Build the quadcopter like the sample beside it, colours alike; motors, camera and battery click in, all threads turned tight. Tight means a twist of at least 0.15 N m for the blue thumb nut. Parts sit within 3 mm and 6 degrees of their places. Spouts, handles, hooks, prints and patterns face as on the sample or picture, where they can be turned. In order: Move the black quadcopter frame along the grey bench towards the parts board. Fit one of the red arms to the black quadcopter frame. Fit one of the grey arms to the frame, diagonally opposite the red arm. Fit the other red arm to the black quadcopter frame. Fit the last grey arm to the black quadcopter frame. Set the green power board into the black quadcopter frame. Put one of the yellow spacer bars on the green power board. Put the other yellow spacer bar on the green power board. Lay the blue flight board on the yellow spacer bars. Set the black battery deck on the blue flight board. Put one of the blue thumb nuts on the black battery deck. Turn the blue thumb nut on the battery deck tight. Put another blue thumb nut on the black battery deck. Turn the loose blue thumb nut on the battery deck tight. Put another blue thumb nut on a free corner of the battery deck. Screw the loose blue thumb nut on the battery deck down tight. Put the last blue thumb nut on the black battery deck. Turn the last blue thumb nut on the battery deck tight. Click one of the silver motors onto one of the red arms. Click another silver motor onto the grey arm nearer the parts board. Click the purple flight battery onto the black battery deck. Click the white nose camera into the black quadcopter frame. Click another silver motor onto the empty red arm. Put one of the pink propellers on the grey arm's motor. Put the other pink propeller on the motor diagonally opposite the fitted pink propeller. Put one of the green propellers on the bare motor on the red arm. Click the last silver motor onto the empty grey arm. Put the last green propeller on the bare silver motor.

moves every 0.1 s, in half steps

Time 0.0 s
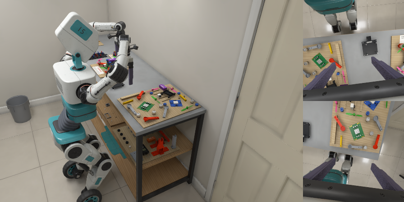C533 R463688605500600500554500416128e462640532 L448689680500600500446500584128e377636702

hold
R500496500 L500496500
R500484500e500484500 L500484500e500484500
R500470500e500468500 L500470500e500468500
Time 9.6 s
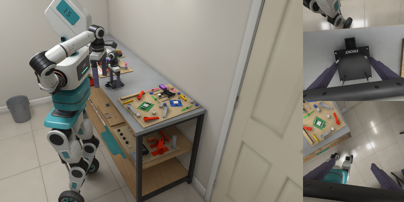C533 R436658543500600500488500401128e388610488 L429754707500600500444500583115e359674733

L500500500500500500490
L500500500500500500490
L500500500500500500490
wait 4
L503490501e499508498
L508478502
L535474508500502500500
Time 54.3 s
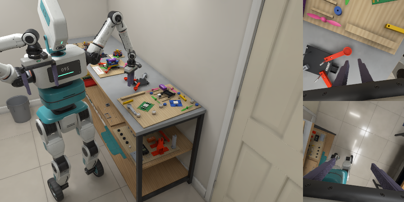C533 R368658516500600500426500432128e296610505 L464743684494600504451501413032e441605673

L513498396501518504500
L513498396502518503500
L513498396501516502500e524496440
L513498396499516503500e516502467
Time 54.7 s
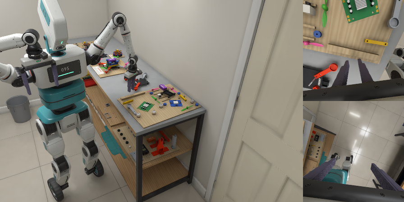C533 R368658516500600500426500432128e296610505 L466743664492599507441501419032e449604657

L514496398501516504500e514506478
L514496398502516503500e518510478
L515498395502518503500e524516479
L514498393501518504500e530524484
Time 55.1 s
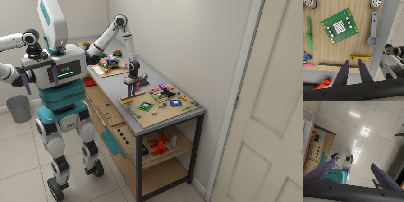C533 R368658516500600500426500432128e296610505 L468742642490599511431501427032e454606650

L513498396499516503500e534532493
L514498400501516502500e539538497
L511498414501514502500e538542495
L510498427499510503500e533538494
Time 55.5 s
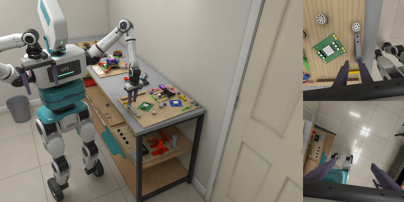C533 R368658516500600500426500432128e296610505 L472742618489598515422501438032e462614648

L507500447499508503500e526534499
L504500463500506500500e521528502
L503500476500504500500e513520505
L501500487e509512506
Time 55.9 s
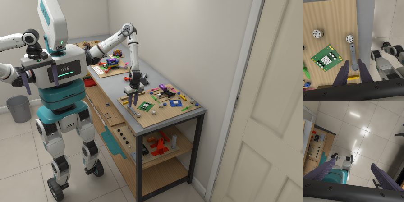C533 R368658516500600500426500432128e296610505 L473741609489598516419501441032e466620647

L501500494
L502500499
hold
hold
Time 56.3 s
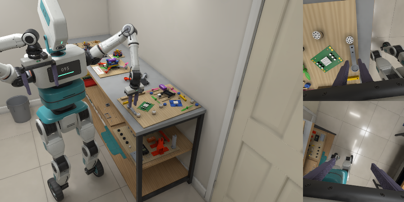C533 R368658516500600500426500432128e296610505 L473741608489598516419500441032e467621647

L498508501
L497516502e510516508
L496528505e515528511
L496538505e516528501
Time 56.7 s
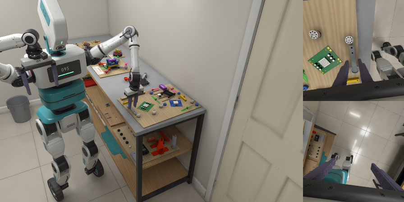C533 R368658516500600500426500432128e296610505 L472746609489598516419500441032e469624648

L496534505e512520492
L497524502e507510493
L499516503e505506494
L500508500
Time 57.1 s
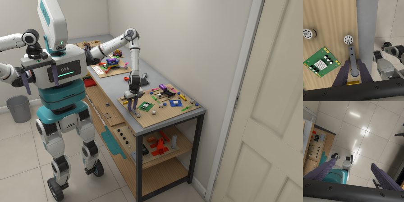C533 R368658516500600500426500432128e296610505 L472751610489598516419500441032e471627647

L500504500
hold
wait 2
L500500500500500500468
hold
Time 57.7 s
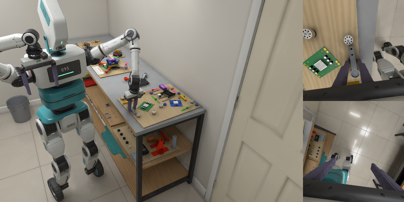C533 R368658516500600500426500432128e296610505 L472751610489598516419500441032e471627646

hold
hold
hold
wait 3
L500488500
